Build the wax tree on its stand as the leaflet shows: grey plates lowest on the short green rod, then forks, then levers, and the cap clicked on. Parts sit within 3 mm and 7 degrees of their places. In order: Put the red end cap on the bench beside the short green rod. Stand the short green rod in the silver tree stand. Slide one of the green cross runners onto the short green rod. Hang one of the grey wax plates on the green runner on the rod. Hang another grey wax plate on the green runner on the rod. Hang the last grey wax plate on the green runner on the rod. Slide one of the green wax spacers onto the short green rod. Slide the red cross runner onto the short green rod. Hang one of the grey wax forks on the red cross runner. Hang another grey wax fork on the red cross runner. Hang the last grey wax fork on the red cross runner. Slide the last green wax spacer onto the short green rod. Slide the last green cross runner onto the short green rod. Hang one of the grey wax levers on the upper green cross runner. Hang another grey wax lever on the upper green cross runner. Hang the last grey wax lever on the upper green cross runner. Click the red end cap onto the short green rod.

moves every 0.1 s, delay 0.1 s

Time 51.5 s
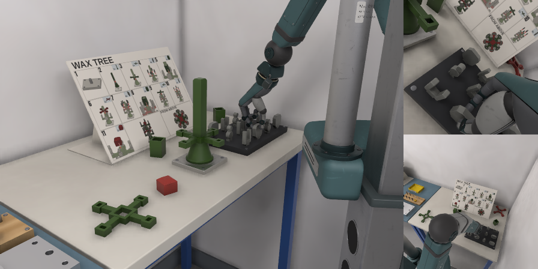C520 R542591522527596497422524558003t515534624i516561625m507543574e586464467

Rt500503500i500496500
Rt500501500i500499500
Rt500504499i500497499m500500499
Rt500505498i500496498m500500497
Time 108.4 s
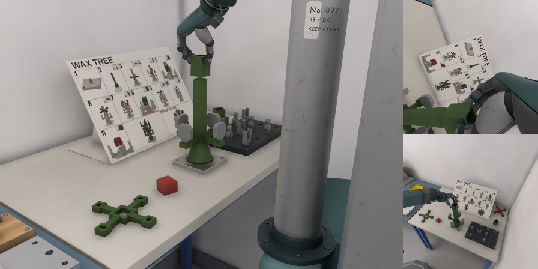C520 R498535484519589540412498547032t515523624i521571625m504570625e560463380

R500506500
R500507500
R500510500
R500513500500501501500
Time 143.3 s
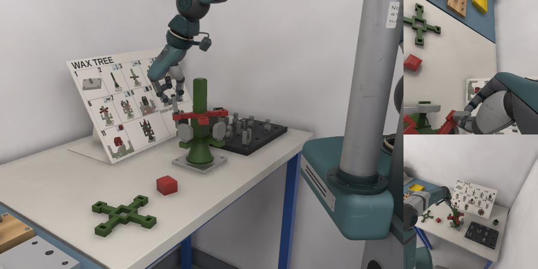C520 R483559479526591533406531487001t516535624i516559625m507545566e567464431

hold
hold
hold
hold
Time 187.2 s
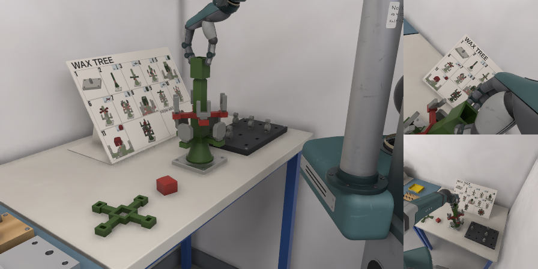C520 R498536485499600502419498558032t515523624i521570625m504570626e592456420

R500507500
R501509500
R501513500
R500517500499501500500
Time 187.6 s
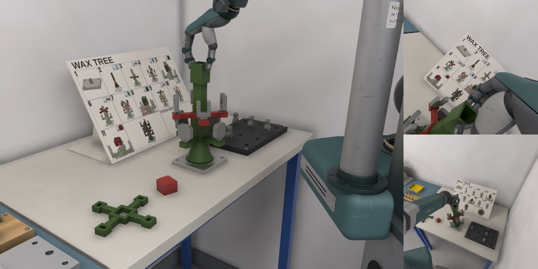C520 R499540485499600502419498558032t515523625i521570625m504570625e591456421

R500520500
R500522500
R500522500
R500523500
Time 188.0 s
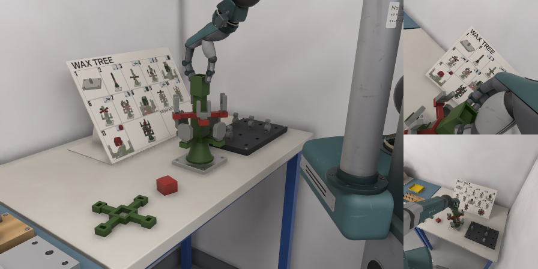C520 R498549485499600502419498559032t515523625i521570625m504570625e588457423

R500522500
R501519500
R501514500
R500509500
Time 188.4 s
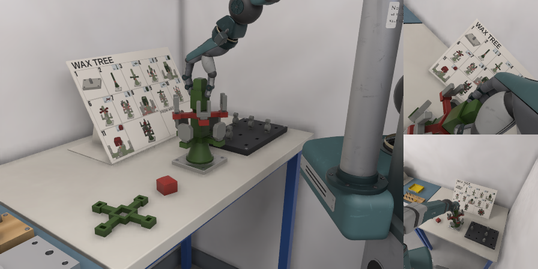C520 R499557485499600502419498559032t515523625i521570625m504570626e585458426

R500506500
hold
hold
hold
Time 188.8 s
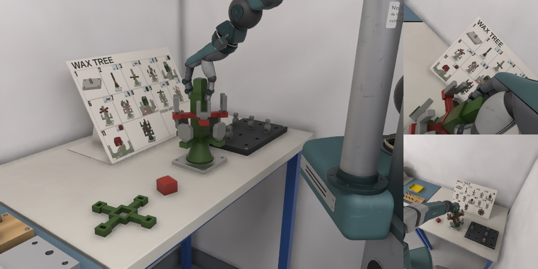C520 R498558485499600502419498559033t515522625i521570626m504570626e584458426

Rt500506499i500496499m500498499
Rt500502500i500499500m500499500
Rt500499500i500501500m500501500
Rt500497500i500503500m500503500
Rt500495500i500505500m500505500
Rt500494500i500506500m500506500
Rt500496500i500504500m500504500
Rt500499500
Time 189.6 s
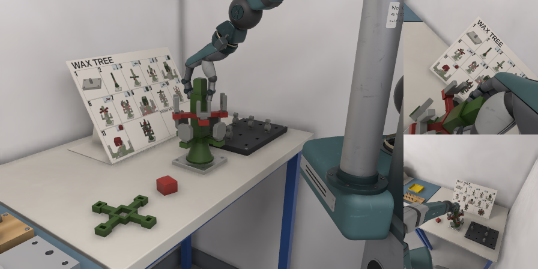C520 R498558485499600502419498559042t515518625i521575626m504575626e584458426

hold
R500498500
R500495500
R500489500
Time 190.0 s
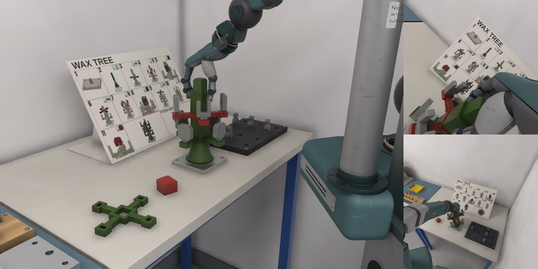C520 R498558485499600502419498559045t515517625i521577626m504577626e584458426

R500484499
R496482495500500501500
R491484491499499501500
R488490488498499501500
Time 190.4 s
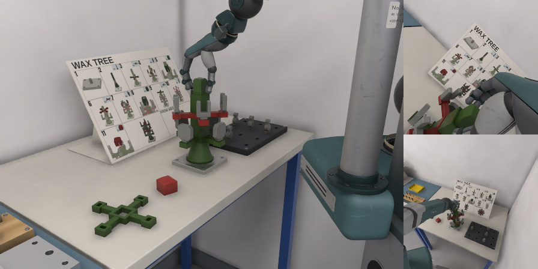C520 R497551483498600501419498558045t515517625i521577626m504577626e587457424

R489496489499499501500
R493500493499499501500
hold
R499500499
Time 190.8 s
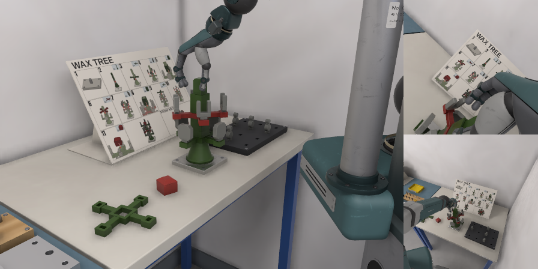C520 R494550480497600500418498558045t515517625i521577626m504577626e586457423

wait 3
Rt500499500i500501500m500499499
Rt500493501i499508502m500489495
Rt500483501i497519501m501475479
Rt500476499i495522499m502469460
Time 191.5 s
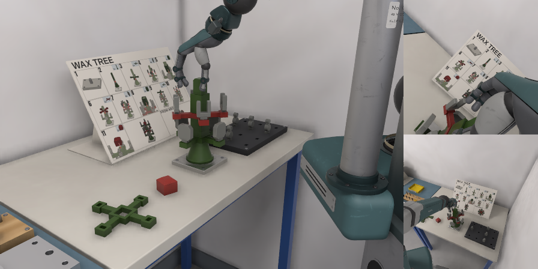C520 R494550480497600500418498558048t515513625i521582627m504570622e586457423

Rt500478497i495519496m502481461
Rm501492475
Rm500499488
Rm500499494
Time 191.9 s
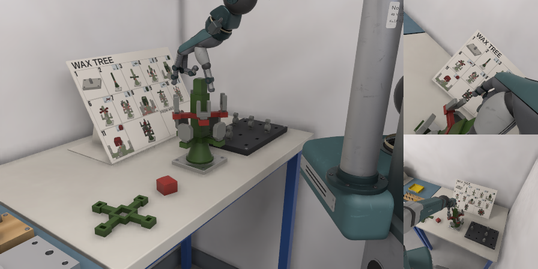C520 R494550480497600500418498558070t515489623i516604624m506544580e586457423

Ri500501500m500500496
hold
hold
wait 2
R496500495t500516502i500484502
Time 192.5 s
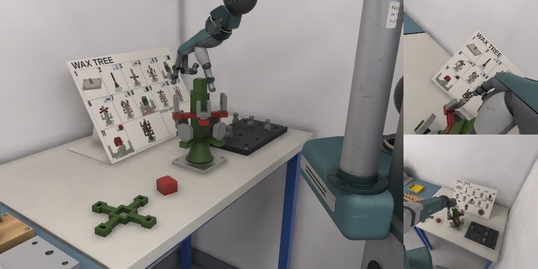C520 R494550480497600500418498558072t515488623i515606624m506544575e586457423

R490501487499499501500t500517502i500482502
R480504475497497502500t500515501i500485501
R471509464496497503500t500510500i500489500
R465521454495496504500t500511500i500489500
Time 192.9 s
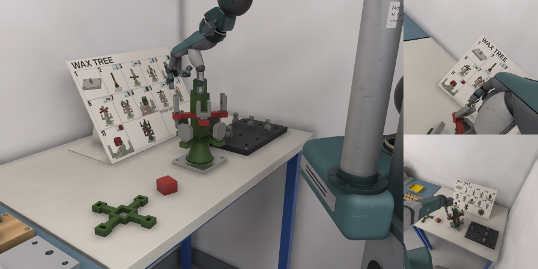C520 R486552471495600496417498555044t515506625i515586626m506544575e583458423

R464533446494495504500t500513500i500489500
R465545441493495503500t500511500i500489500
R467551438493495503500t500509500i500490500
R471555438493495504500t500508500i500494500
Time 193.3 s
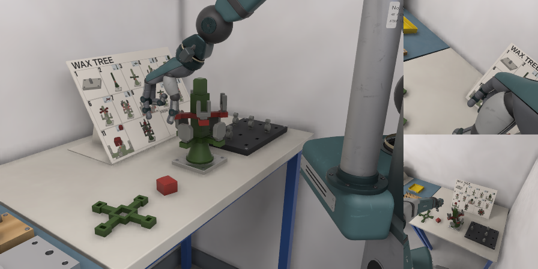C520 R472569448492599486413499549024t515519625i515573626m506544574e569462423

R477554441494496503500t500499499
R484551451495496502500t500504499i500493499m500500498
R489545465496497502500t500502499i500497499m501500500
R494533480t500507499i500494499m500500499
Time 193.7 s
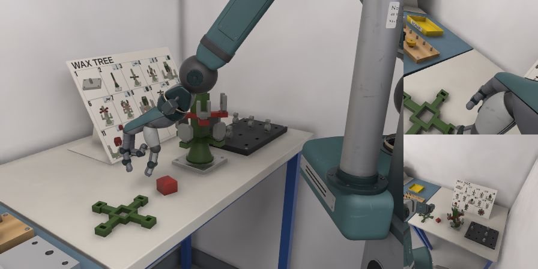C520 R465590429490597479410500544017t515523624i516566625m506544573e553471421

R498520492t500502500i499502500m500500501
R500509497i500499500
Rt500499501i500503501
hold
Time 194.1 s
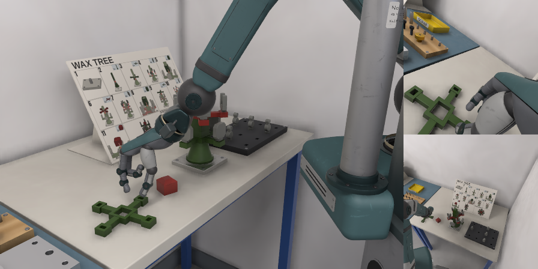C520 R465595426489597478410500544015t515525624i516567625m506544574e549474421

hold
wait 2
R500502501
R500504501
R500509501
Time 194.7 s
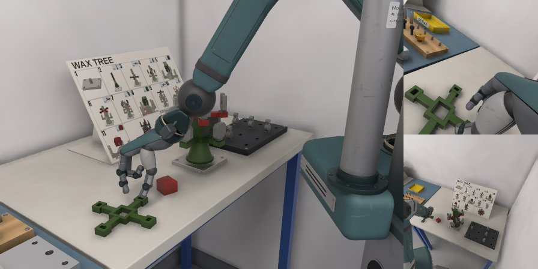C520 R465596426489597478410500544016t515525625i516568626m506544574e549474421

R500514500
R500514500
R500511500
R501507500
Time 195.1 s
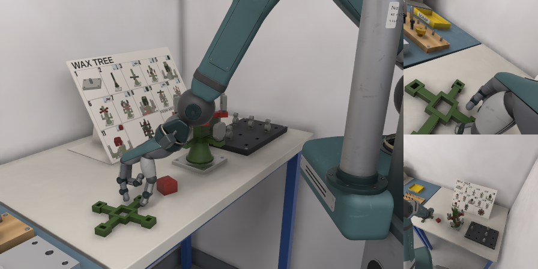C520 R464601426489597478410500544016t515525625i516568626m506544574e545477421

R501504500t500506500i500494500
R500502500
Rt500506500i500493500
Rt500505500i500493500
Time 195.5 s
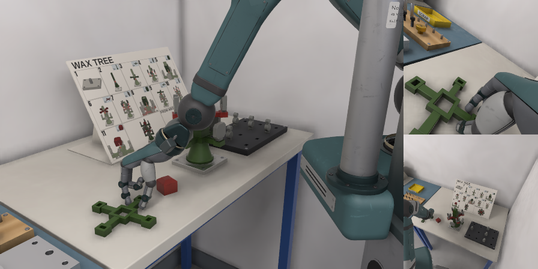C520 R464602426489597478410500544007t515531625i516563626m506544574e544478421

Rt500505500i500493500
Rt500505500i501493500
Rt500502499i501495498
Rt500505498i501493497m500500497
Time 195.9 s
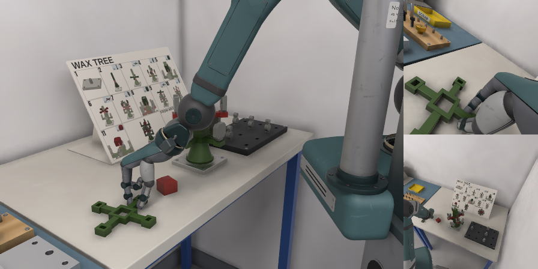C520 R464602426489597478410500544003t515533625i516558627m506544574e544478421

Rt501506498
R498499500504495498500t501509498i501493498m500500497
R496499500508489497500t500508498m500500497
R493499500511485496500
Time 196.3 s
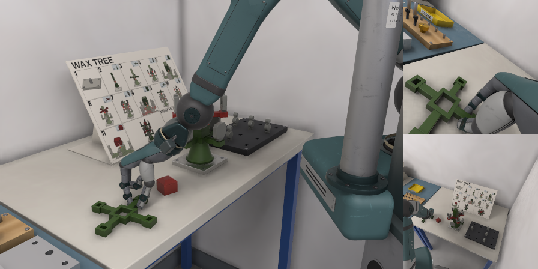C520 R464602427492598481408500540003t515533625i516558626m506544571e544478421

R492499500513482496500i501492498m500500497
R492499499514480496500
R492500498514479497500m500500497
R492500498514480499500
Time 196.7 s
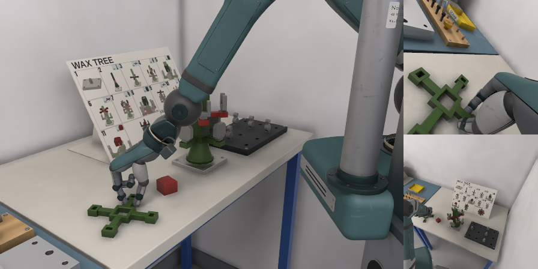C520 R461602427500600499401500514003t515533625i516558626m506544568e543479421

R493500497514480500500
R495500497512483500500
R496500497510486501500t500505499i501494498
R497500498506492501500t500502500i500498500
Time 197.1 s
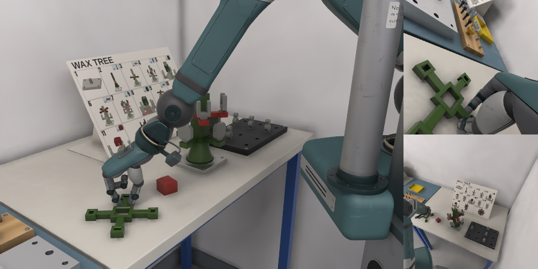C520 R458602427497598519401500486003t515533625i516558626m506544566e542480419

Rt500499500i500501500
Rt500497500i499503500
Rt500495499i499505499
Rt500495499i499507499m500499503
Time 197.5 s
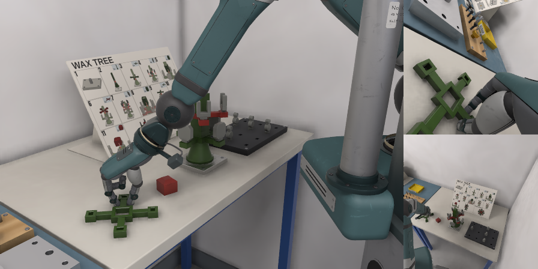C520 R458602427496598521401500483007t515530625i515560626m506544566e541480419

Rt500499499i499505499m500499505
Rt500501500i500502500m500500505
Rm500500505
Ri500499500m500500502
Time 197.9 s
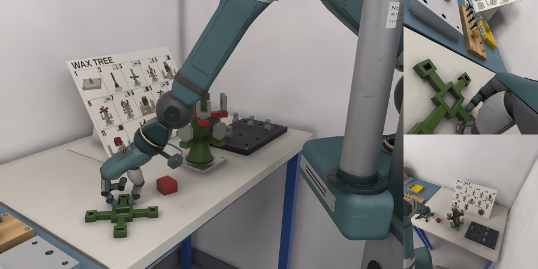C520 R458602427496598521401500483010t515529624i515565626m506543572e541480419

Rt500501500m500500502
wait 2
R500500501497504500500
R500499502494508499500t500504500i500495500
hold
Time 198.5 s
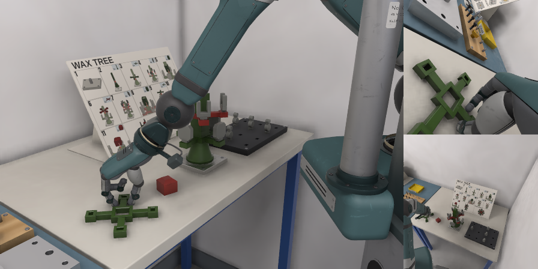C520 R458602427497598518401500487009t515530624i515564625m507543574e541480419

R500499501498502500500t500504500i501495500
R500500500t500504500i501494500m500500501
Rt501500500i500498500
R500500500500500500500t501506498i501493497m500500499
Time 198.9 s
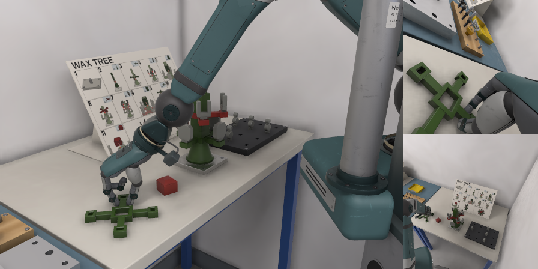C520 R458602427498599515400500491003t515533625i516559626m507543574e541480419

Rt501512496i502488495m500500497
Rt501516494i502486494
Rt501515495m500500497
Ri502486495m500500497
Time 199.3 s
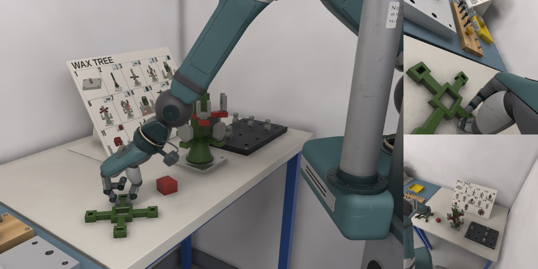C520 R458602427498599515400500491001t515534624i516558625m507543571e541480420

R501497500m500500497
R501493500m500500497
R500486500
R500478500m500500497
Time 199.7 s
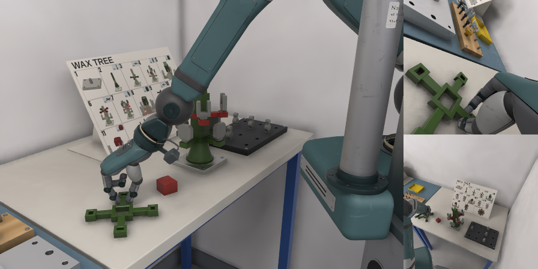C520 R458599427498599515400500491002t515534624i516558625m507544568e543479419

R500465502
R503454506500502500500t502515495m500500497
R507444518499505500500
R512439532498509500500
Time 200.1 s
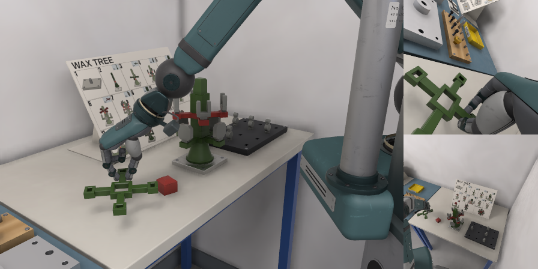C520 R458585429498599515400499492002t515534624i516558625m507544565e550473419

R520436549498513499500m500501498
R528436560497517500500
R534436565497519500500
R537437565497519500500
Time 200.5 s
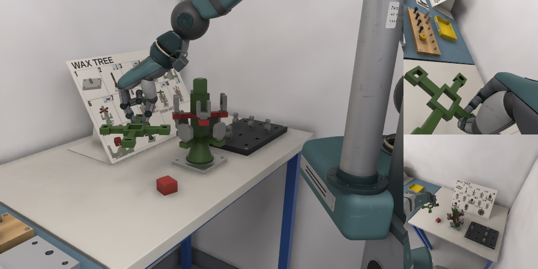C520 R467558449500599512401499513002t515534624i516558625m507545563e567463422

R541441564498519500500
R544448562498519500500
R547462558498519500500
R549476555497519501500
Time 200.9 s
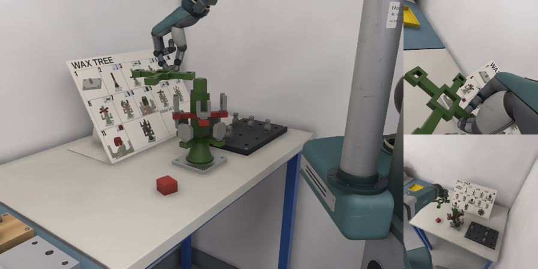C520 R486534475502600507409499541002t515534624i516558625m507545563e586457422

R548490549498518501500
R545497542498516501500
R534502531499512500500
R522505520499507500500
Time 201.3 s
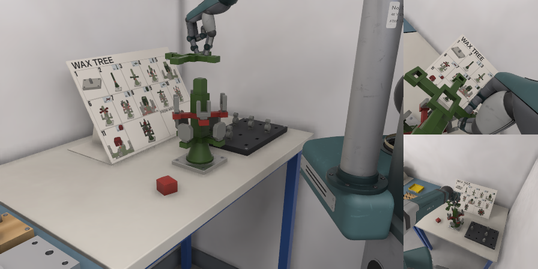C520 R502531491501600503421499561002t515534624i516558625m507545563e592456421

R511508511
R505511505500501500500
R503513502
R501512501
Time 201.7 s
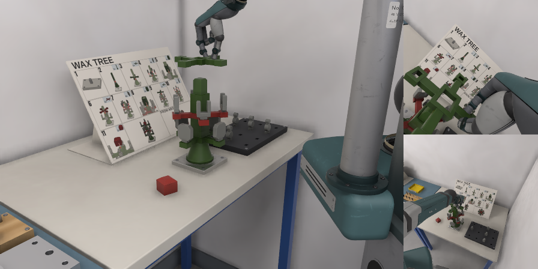C520 R505536494501600503422499563002t515534624i516558625m507545563e592456421

R501509501
R500505501500500500500
R500503500
hold
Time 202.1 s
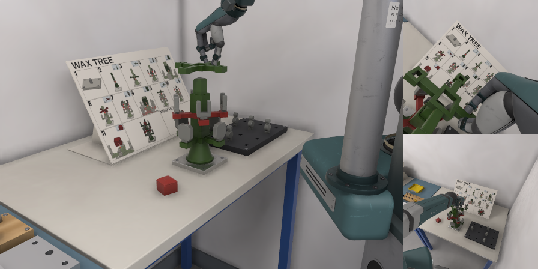C520 R505538494502600503422500563002t515534624i516558625m507545563e591456422

hold
hold
R500505500501499501500
R500510500502499501500
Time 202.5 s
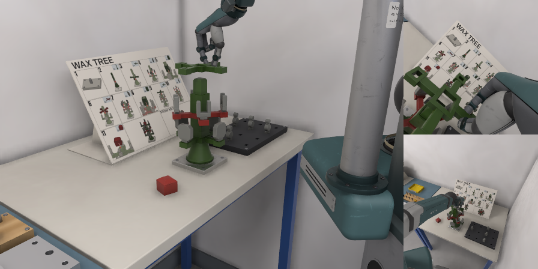C520 R505539494502600503422499563002t515534624i516558625m507545563e591456422

R500510499
R500507500
R500506500
R500506500
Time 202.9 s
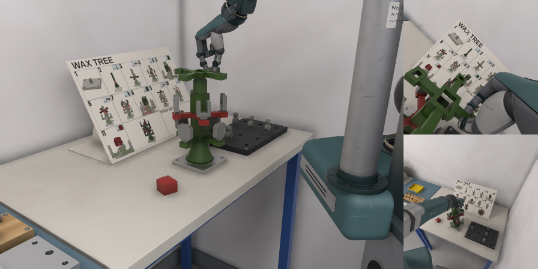C520 R505543494501600505422498562002t515534624i516558625m507545563e591456423

R500507499
R500507499
R500506500
R500504500
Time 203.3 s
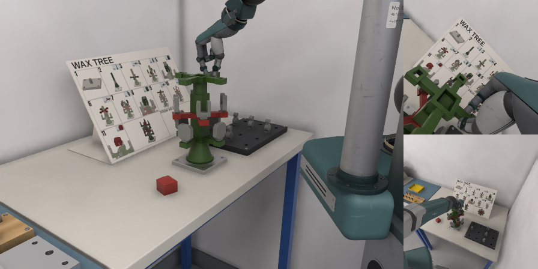C520 R505546494501600505422498562002t515534624i516558625m507545563e590457423

R500503500
hold
R500500500
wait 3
R500505500t502512497i502489496
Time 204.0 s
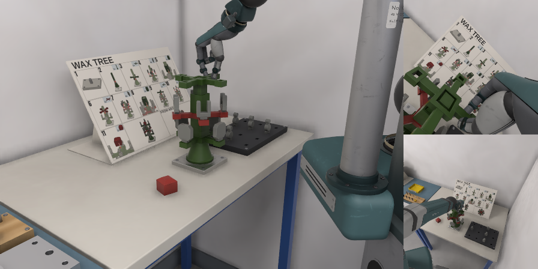C520 R505546494501600505422498562002t515534624i516558625m507545563e589457424

R500512499500501501500t501509497i501491497
R500515499t501508498i501492498
R500513499t501507498i501493498
R500509500499501500500t501506498i501493498
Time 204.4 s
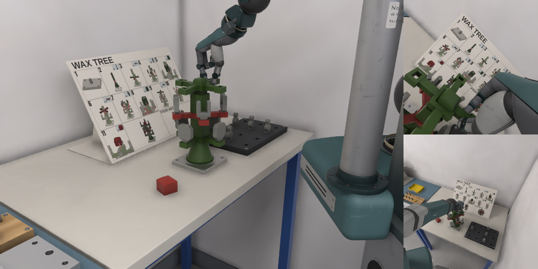C520 R505551494500600504422497563003t515534624i516558626m507545563e588457425

R500506500i501494498
R500503500500500500500t501505499m500500501
Ri501495498
Rm500500502
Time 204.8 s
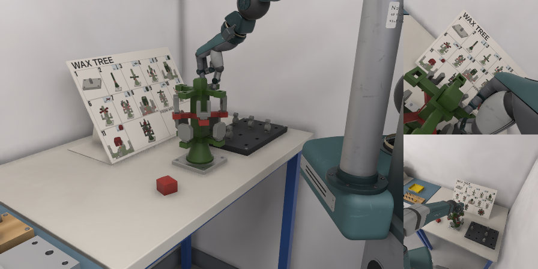C520 R505553494500600504423498563003t515533624i516558625m507545563e587457426

hold
Rt500504499i500496499
Rt500501500i500499500m500500499
Rt500499500i500501500
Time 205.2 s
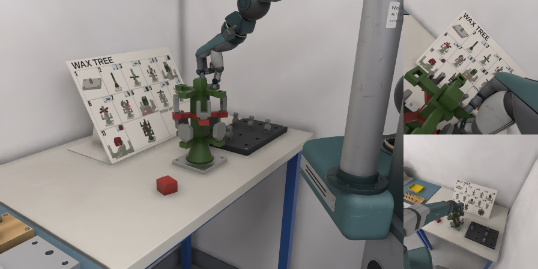C520 R505553494500600504423498563004t515533624i516559626m507545565e587457426

Rt500496500i500503500
Rt500495500i499505500
Rt500493500i499507500m500501503
Rt500496500m500500504
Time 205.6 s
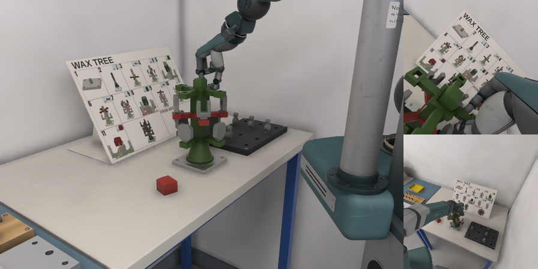C520 R505553494500600504423497563009t515529624i515563626m507545564e587457426

Ri500503500
Rm499497505
Rm499498505
hold
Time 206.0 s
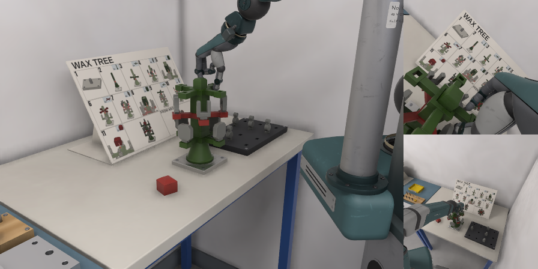C520 R505553494500600504423497563014t515526624i515567626m506543570e587457426

R501497500m500500502
R501493500t500499500i500501500m500501502
R500486500
R500481502499500499500i500501500m500501502
